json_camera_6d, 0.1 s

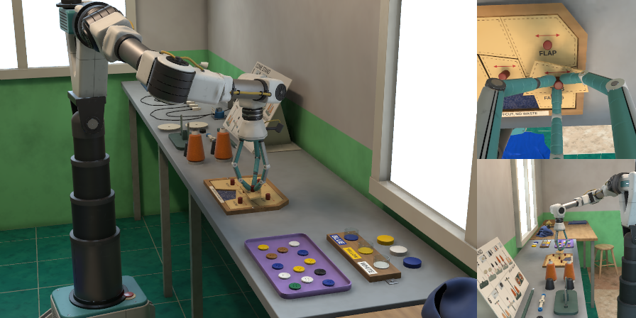R 42 79 2102, 1 96 28, -28 28 -92, 8, tips 0 -8 198, 10 6 199, -10 6 199. Base. Camera 758, 0 -96 -30
{"arm": {"position": [0.042, 0.079, 2.102], "rotation": [0.961, 0.067, -0.267, -0.275, 0.277, -0.921], "gripper": 0.008, "thumb": [0.000, -0.008, 0.198], "index": [0.010, 0.006, 0.199], "middle": [-0.010, 0.006, 0.199]}, "base": [0.000, 0.000, 0.000]}

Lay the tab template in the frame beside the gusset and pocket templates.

{"arm": {"position": [-0.010, 0.070, 2.150], "rotation": [0.954, 0.084, -0.289, -0.300, 0.273, -0.914], "gripper": 0.017, "thumb": [0.000, 0.010, 0.192], "index": [-0.015, -0.008, 0.187], "middle": [0.016, -0.009, 0.186]}, "base": [0.000, 0.000, 0.000]}
